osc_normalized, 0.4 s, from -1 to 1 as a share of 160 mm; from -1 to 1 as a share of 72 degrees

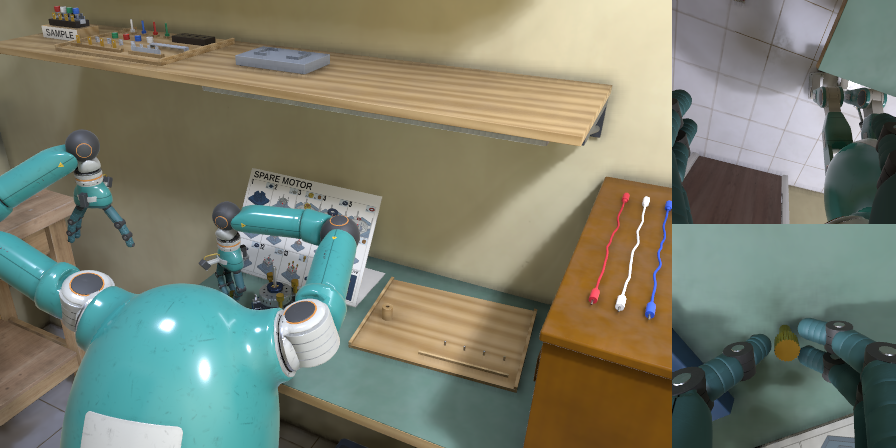R 460 78 885, 4 3 -100, 63 78 5, 19, tips 0 -18 145, 12 18 146, -12 18 146. L 320 341 1095, 0 0 -100, 0 -100 0, 126, tips 0 75 145, 12 -74 147, -12 -74 147. Camera -834 -500 1815, 86 20 -46, 22 -98 0

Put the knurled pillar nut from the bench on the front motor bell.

[0.000, 0.000, 0.000, 0.000, 0.000, 0.000, 0.88, 0.000, 0.026, 0.004, 0.000, -0.027, 0.000, 0.000, -0.027, 0.000, 0.000, 0.000, 0.000, 0.000, 0.000, 0.000, -1.00, 0.000, 0.000, 0.000, 0.000, 0.000, 0.000, 0.000, 0.000, 0.000]
